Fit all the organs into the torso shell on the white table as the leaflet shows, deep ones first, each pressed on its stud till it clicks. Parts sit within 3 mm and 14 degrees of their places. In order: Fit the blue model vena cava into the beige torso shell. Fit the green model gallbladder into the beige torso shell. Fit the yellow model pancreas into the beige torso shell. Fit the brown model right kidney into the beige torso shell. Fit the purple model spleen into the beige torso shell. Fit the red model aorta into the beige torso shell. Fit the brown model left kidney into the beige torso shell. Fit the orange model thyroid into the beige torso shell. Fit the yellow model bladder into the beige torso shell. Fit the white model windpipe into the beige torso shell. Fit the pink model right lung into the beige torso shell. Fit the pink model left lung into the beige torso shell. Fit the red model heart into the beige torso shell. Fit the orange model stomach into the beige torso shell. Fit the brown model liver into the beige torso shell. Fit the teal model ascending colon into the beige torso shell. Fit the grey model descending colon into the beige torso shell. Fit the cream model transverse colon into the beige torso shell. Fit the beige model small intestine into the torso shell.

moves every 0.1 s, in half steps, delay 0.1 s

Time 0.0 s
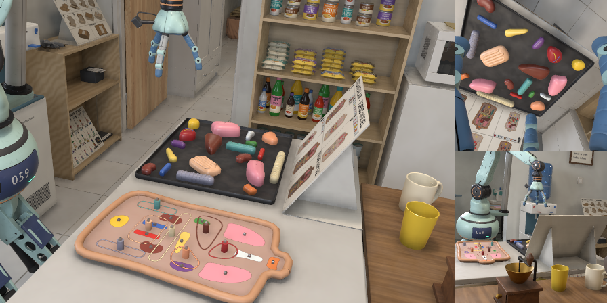C525 R465576548501600500524500597142t500418647i571541647m429541647e397478507

hold
B504503500
B514510500
B525518500
B533523500
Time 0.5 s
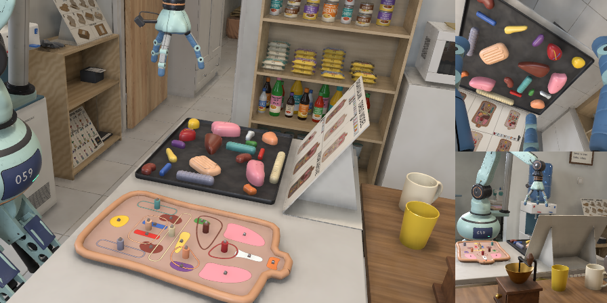C525 R469576549501600501524499597142t500418647i571541647m429541647e399478509

B532522500
B523516500
B511508500
hold
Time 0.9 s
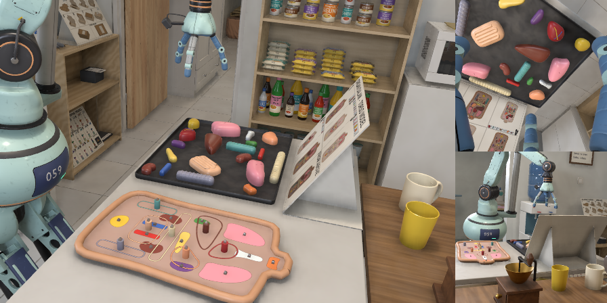C525 R484577555500600500524500597142t500418647i571541647m429541647e414478514

hold
hold
hold
hold
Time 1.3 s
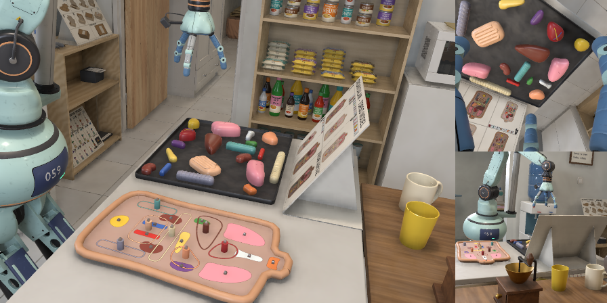C525 R483576555501600500524499597142t500418647i571541647m429541647e415478515

hold
hold
R497510492500490500500t500511500i491495500m509495500
R492524480499478502500t500512500i490494500m510494500
R487544464499460502500t500511500i491495500m509495500
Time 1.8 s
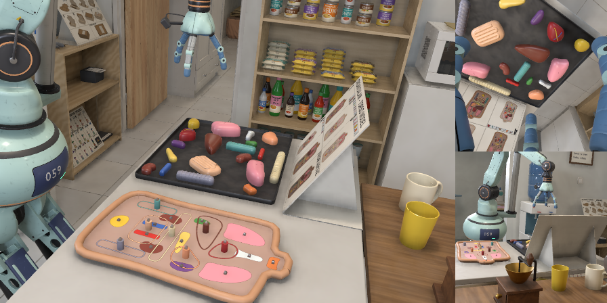C525 R483578554501600500518500598135t500425647i566538647m434538647e415478514

R482560452500444500500t500507499i491495499m509495499
R478570442500434500500t500506500i491495500m509495500
R477576436500428500500t500505500i491495500m509495500
R476582434500424500500t500506500i490494500m510494500
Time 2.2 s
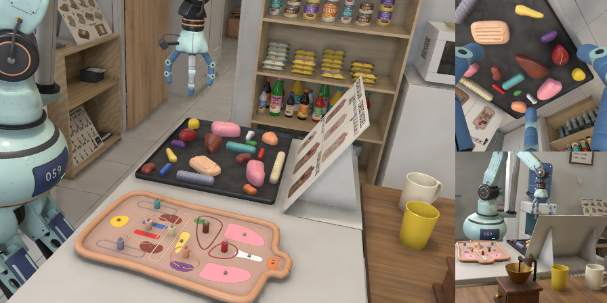C525 R479592543500600500475500597110t500435647i554531647m446531647e416479512

R476584434500422500500t500507500i490494500m510494500
R474588433500422500500t500508500i490494500m510494500
R475588435500426500500t500508500i490494500m510494500
R476584441500430500500t500508500i490494500m510494500
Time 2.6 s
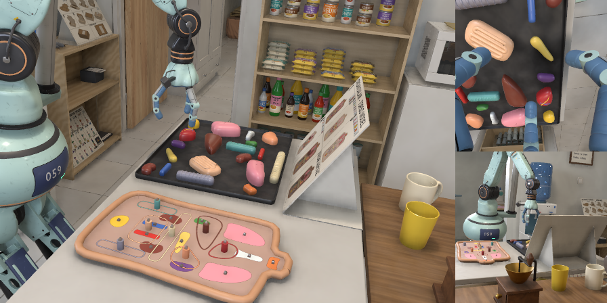C525 R474609530500600500430500572090t500442647i544525647m456525647e420481510

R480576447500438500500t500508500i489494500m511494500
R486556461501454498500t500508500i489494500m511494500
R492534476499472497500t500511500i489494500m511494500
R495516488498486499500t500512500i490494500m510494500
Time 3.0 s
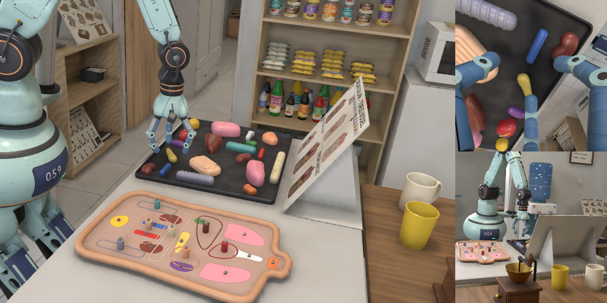C525 R470625518500600501406499533064t500452647i532518647m468518647e430486508

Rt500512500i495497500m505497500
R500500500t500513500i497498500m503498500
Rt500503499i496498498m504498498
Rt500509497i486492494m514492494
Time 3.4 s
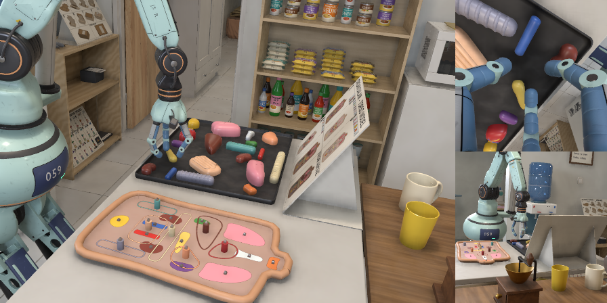C525 R469627517500600500404500527041t500468647i523513647m477513647e431487507

R505500498500498500500t500504499i496498499m504497499
R521504490500492500500t500511497i490494496m510494496
R536508483500486500500t500501502i507504503m493504503
R544508480500482500500
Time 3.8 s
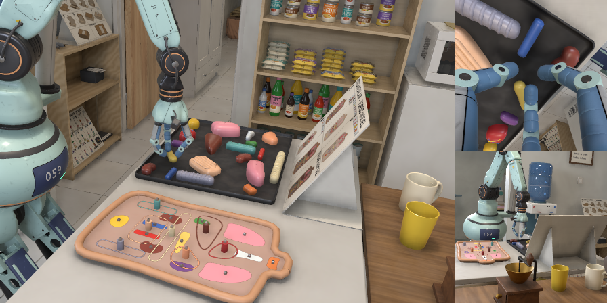C525 R472628515500600500403500523019t500477644i513508643m487507643e433489507

R540510483500482500500t500497502
R523522490
R506532496
R500526500
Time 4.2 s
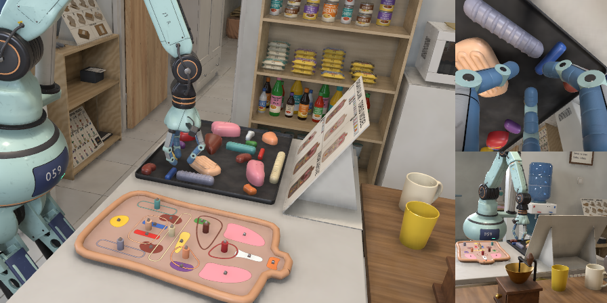C525 R479631512499600500401499514033t500475647i521512646m479512646e438492506

R500516500
R502508501
R504504500
R511500497
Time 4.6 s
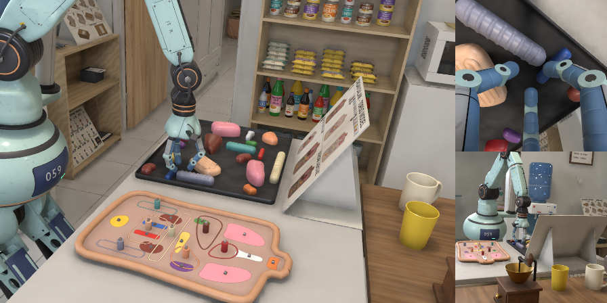C525 R479635512500600500401500514033t500475647i521512647m479512646e440495506

R516500495
R518500496
R520500497
R517500498
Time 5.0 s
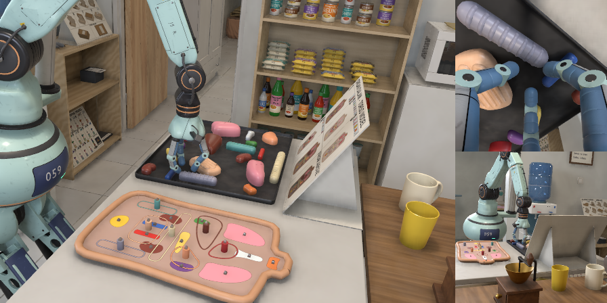C525 R482635512500600500401500514033t500475647i521513647m479512646e442496506

R515500497
R508500497
R503498499
R500494500
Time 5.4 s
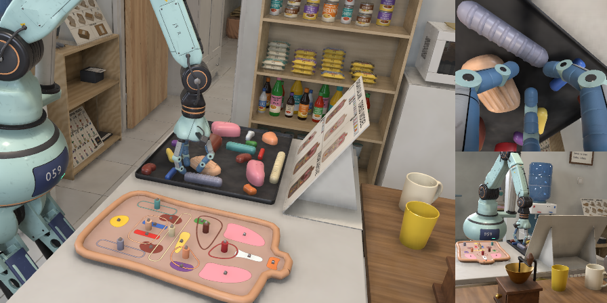C525 R485635511500600500401500514033t500475647i521513647m479512646e443497505

R500490500
R500484500
R496478500
R472478501500508500500
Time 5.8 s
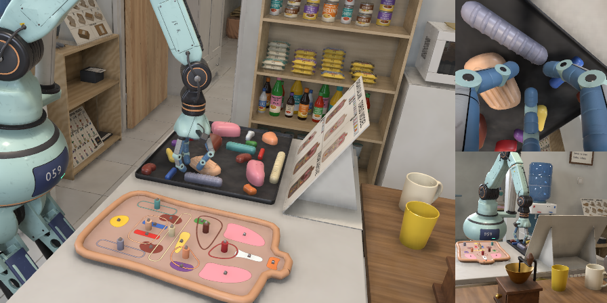C525 R485633511500600500401500514033t500475647i521513647m479512646e441495505

R450482501500514500500
R439482500500516500500
R445486501500516500500
R468492501
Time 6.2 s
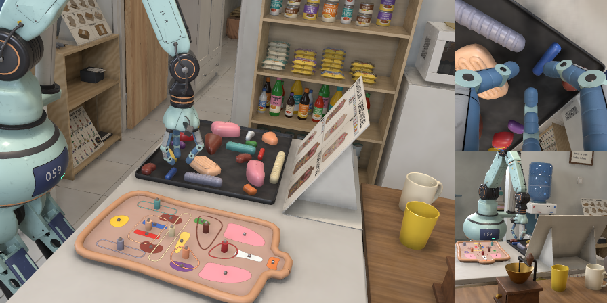C525 R474628511500600500403500524033t500475647i522512647m479512646e433488505

hold
hold
hold
R501520498
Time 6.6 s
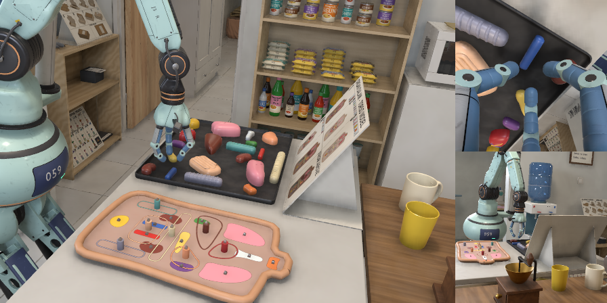C525 R472627511500600500404500526033t500475647i522512647m479512646e432488505

R501540498500502500500
R501542498
R500534500
R500526500500500500500
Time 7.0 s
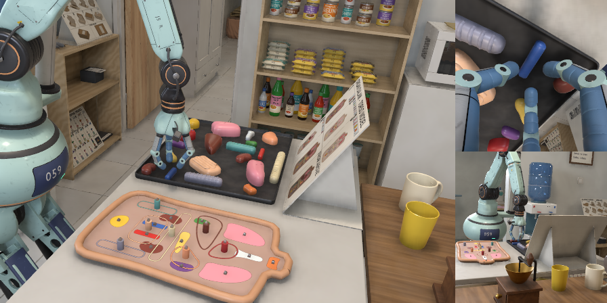C525 R472634511500600500404500527033t500475647i522512647m479512646e437492505

R500520500
R500514500
R498510499
hold
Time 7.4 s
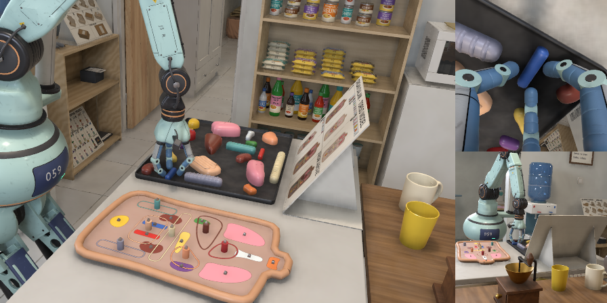C525 R472638511500600500404500527033t500475647i522512647m479512646e441495505

hold
R500500500
R500498500t500504500i496498500m504498500
hold
Rt500505500i496497500m504498500
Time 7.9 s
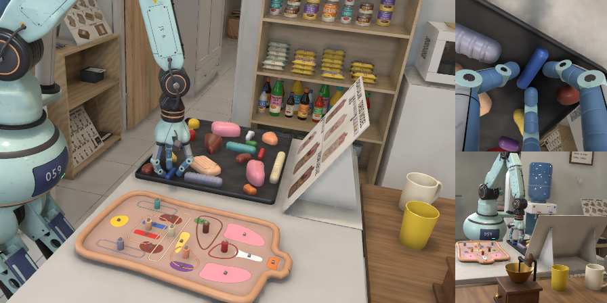C525 R472639511500600500404500527030t500477646i520512647m480511647e441495505

Rt500505500i496497500m504498500
Rt500505500i496497500m504498500
Rt500505500i495498500m504498500
Rt500501499i499499499m501499499
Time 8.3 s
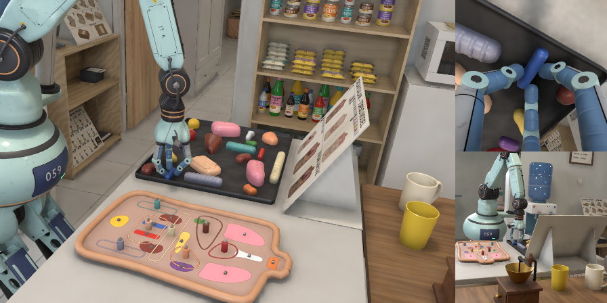C525 R472638511500600500404500527020t500482647i516509647m484510647e441495505

Rt500504498i495497497m504497497
Rt500507496i492494495m508494495
Rt500507497i493495496m507495496
hold
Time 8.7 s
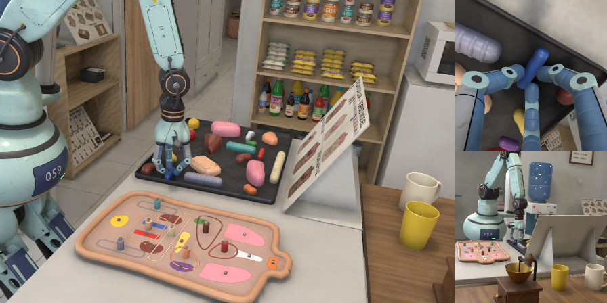C525 R472639511500600500404500527014t500483646i511508645m488508645e441495505

hold
R500486496500502500500
R499468488500510500500
R500452464500526500500
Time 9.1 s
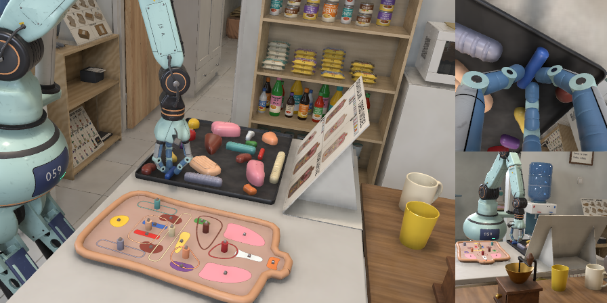C525 R472636510500600500404500529013t500483646i510508644m489508644e440494505

R502444438500544500500
R504452414500564500500
R504468396499578502500
R505484386499586502500
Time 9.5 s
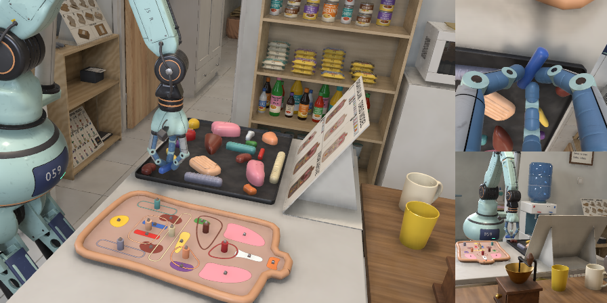C525 R472625492500600500428500569013t500483646i510508644m489508644e430487496

R504496383499588502500
R503504380497588501500
R503508385497586501500
R503512394497580501500
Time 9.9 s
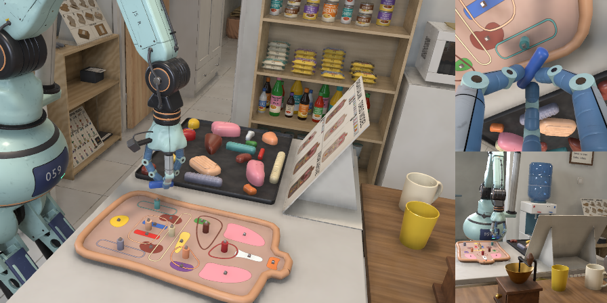C525 R473625469500600501478499598013t500483646i510508644m490508644e430488488

R502516404497572501500
R503514429497552501500
R500510455497532501500
R499506479498516499500
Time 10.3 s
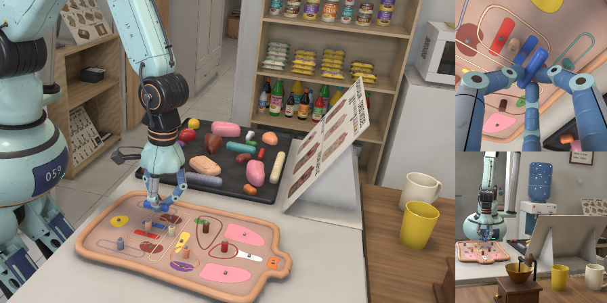C525 R473628450499600500527500596012t500483646i510508644m490508644e433494477

hold
hold
hold
R500508500
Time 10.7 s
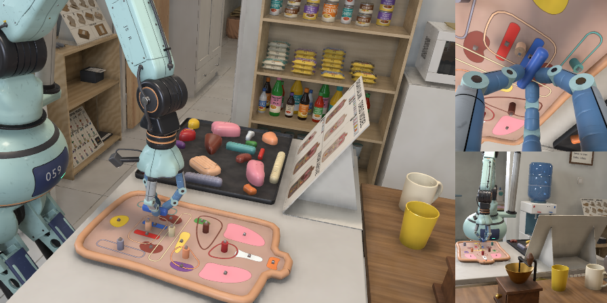C525 R473628449500600500529500596012t500483646i510508644m490508644e433494476

R501518498500498500500
R503528499
R502530501
R500526500
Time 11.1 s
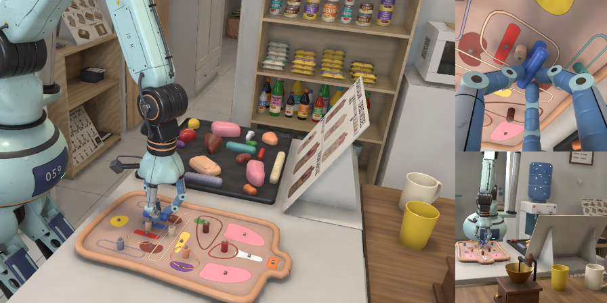C525 R474633449500600500529500596012t500483646i510508644m490508644e435496475

R498518499
R500512500
R500510500
R500508500
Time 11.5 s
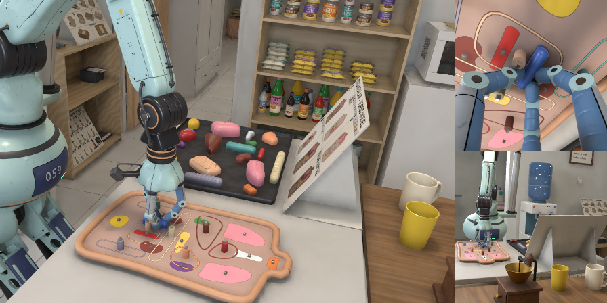C525 R474636449500600500529500596012t500483646i510508644m490508644e437499474

R500508500
hold
hold
R500506500m502496499
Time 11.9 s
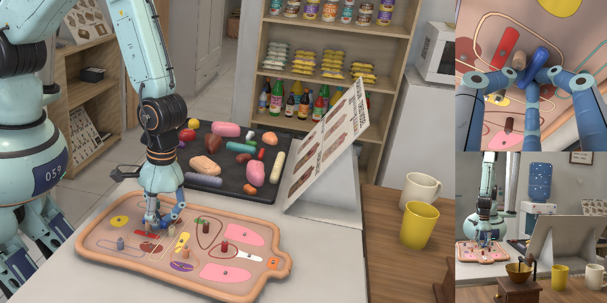C525 R473637449500600500529500596012t500483646i510508644m490508644e438499473

R501504498t500503499i500498500m500498501
R500492500t500499500i505501502m495500502
R501474503t500496500i508502502m492502502
R504454509500502500500t500496500i508502502m492502502
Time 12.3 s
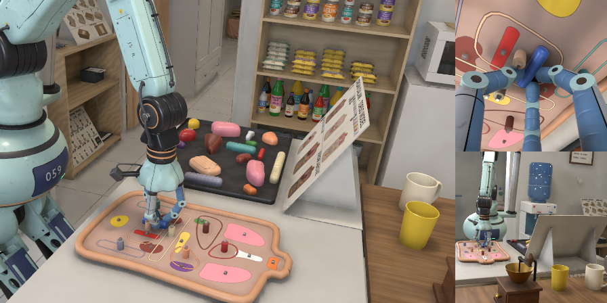C525 R474635449500600500529500596015t500482646i512508645m488508645e437499474

R511442522500504500500t500494500i508504501m492504501
R523454548500510500500t500495501m494503501
R537470573499516502500
R549486597501520503500t500498500i502501500
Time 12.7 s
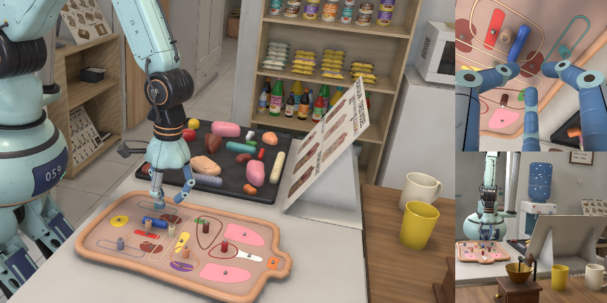C525 R477625457500600500534500594032t500476647i521512646m479512647e432492480

R556496610502524501500
R557500617500526500500
R557500617500526500500
R558500620501526498500
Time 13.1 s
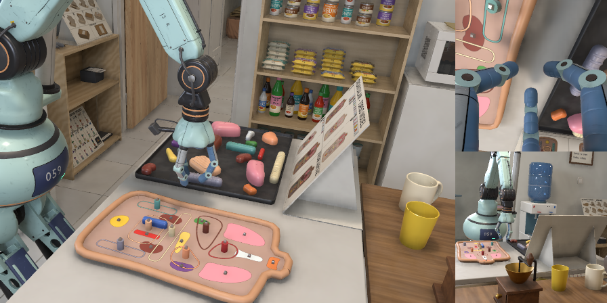C525 R489624481499600499550501586034t500474646i522513646m478512647e437493490

R560502619501526498500
R559502618503526499500
R558502620503526499500
R557500617501526498500
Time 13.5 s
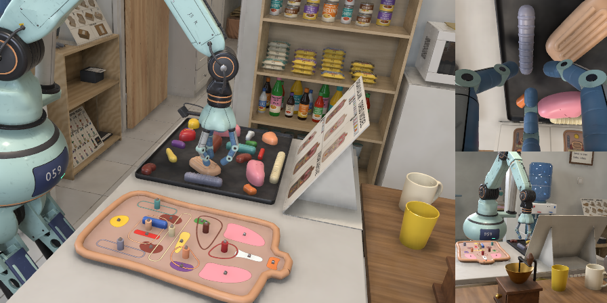C525 R502624507500600500567501575035t500474646i522513646m478512647e443497502

R560500616501526498500
R559500618500526500500
R558502620502526501500
R560504616503524499500
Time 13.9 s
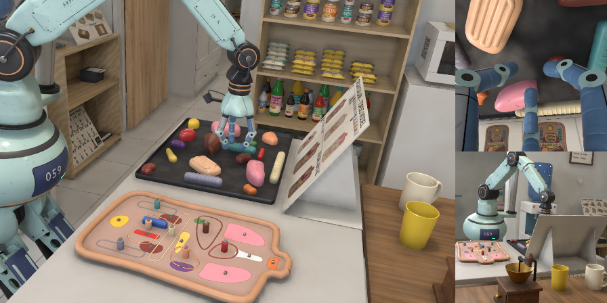C525 R515624533499600499580501560035t500474646i522513646m478512647e450505515

R558506615501524498500
R552512608501524498500
R546516594501520498500
R535514567501514498500
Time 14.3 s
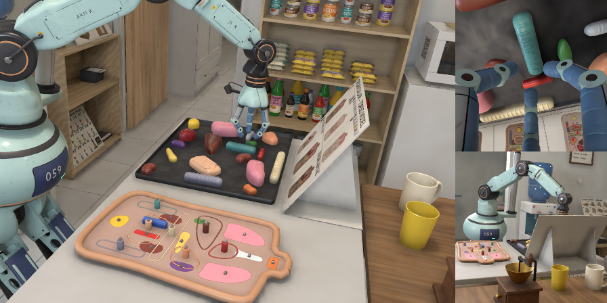C525 R527626558499600499590501544035t500474646i522513646m478512647e456519528

R523510543501510498500
R511506519
hold
hold
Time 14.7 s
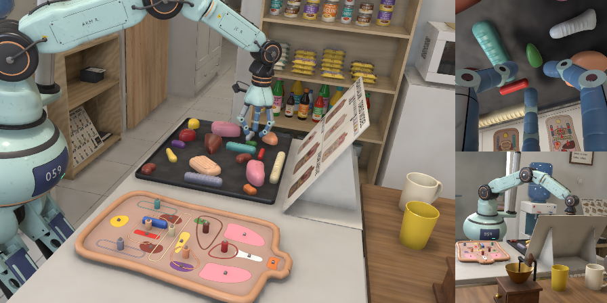C525 R531627566499600500592501539035t500474646i522513646m478512647e459529534

R500500500
R500504500
R495520504
R492538507
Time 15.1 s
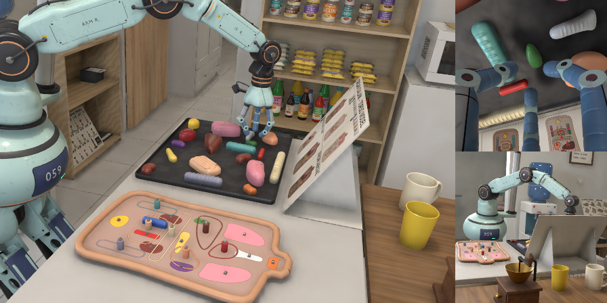C525 R531628566500600500592500539035t500474646i522513646m478512647e459529534

R495542504
R499538502
R500528500
R500518500
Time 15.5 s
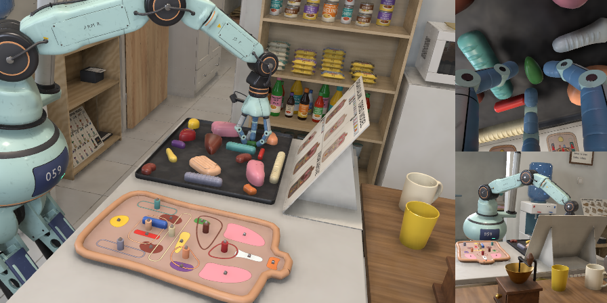C525 R530637567500600500592500539035t500474646i522513646m478512647e461534535

hold
hold
R500500500t500505500i496498500m505497500
hold
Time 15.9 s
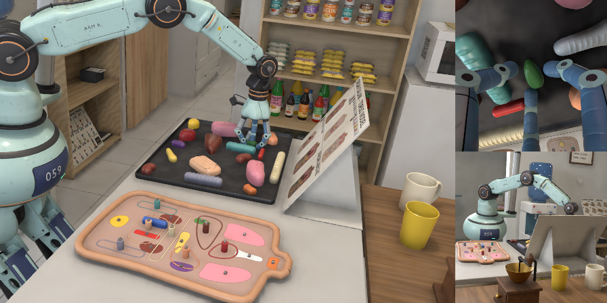C525 R530638567500600500592500539034t500474646i522513646m478512647e461535535

Ri496498500m505497500
Rt500505500i496498500m505497500
Ri496498500m505497500
Rt500505500i496497500m505497500
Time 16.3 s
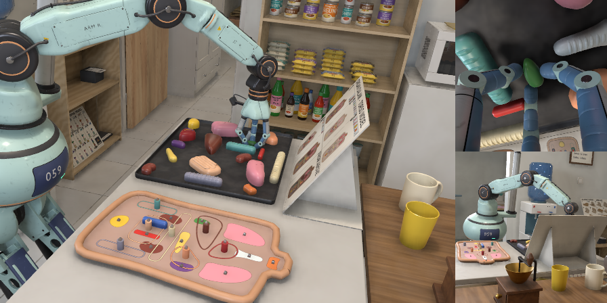C525 R530638567500600500592500539023t500481646i518510647m484509647e461535535

Rt500501500i498499499m502499499
Rt500503499i494497497m506497497
Rt500506497i490495495m510495495
hold
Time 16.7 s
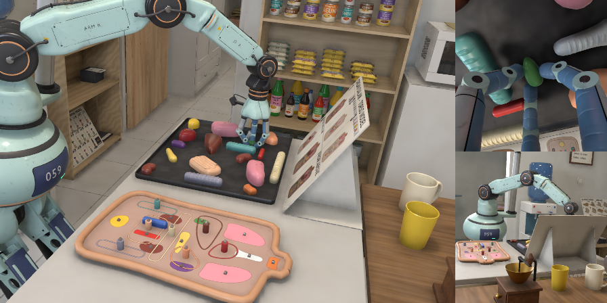C525 R530638567500600500592500539019t500483647i517510647m485507647e461535535

hold
R501486498500502500500m509497496
R498470495500504500500m509498496
R493452478500516500500
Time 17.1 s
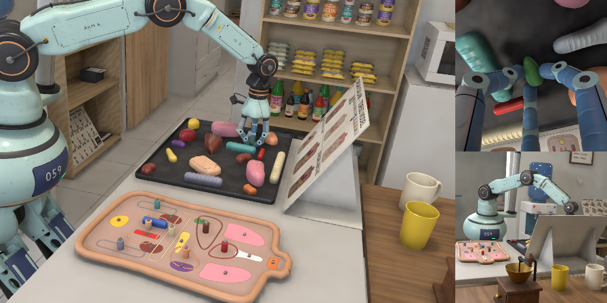C525 R530636567500600500592500538018t500484646i517510647m486507647e461534535

R489442461500534500500
R482456439500552500500
R475478422500566500500
R471492411500576500500
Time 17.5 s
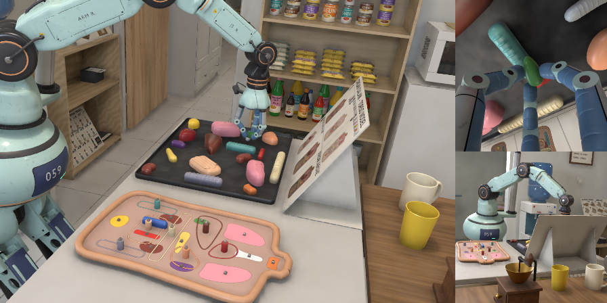C525 R527627556500600500600500509018t500484646i517509647m486507647e458522530

R471498407499578502500
R471500404499580502500
R469500403499582502500
R469500403497582501500t500504498m509499496
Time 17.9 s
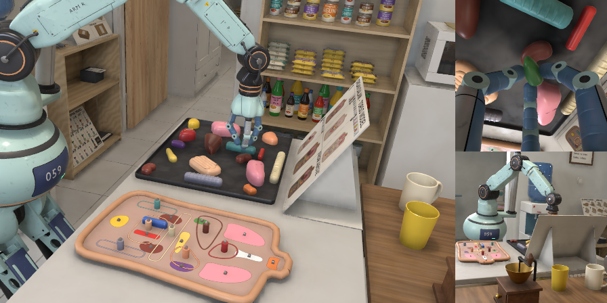C525 R521626535500600501587500450018t500484646i517509647m486507647e454512519

R470500401497582501500
R471500404499582502500
R470500406500580500500
R470498406498580499500
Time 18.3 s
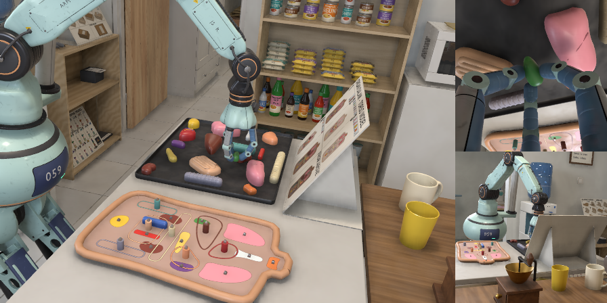C525 R513626511500600501534501406018t500484646i517509647m486507646e450504505

R469498403497580501500
R469500403499582502500
R470502406499580502500
R471500404497582501500
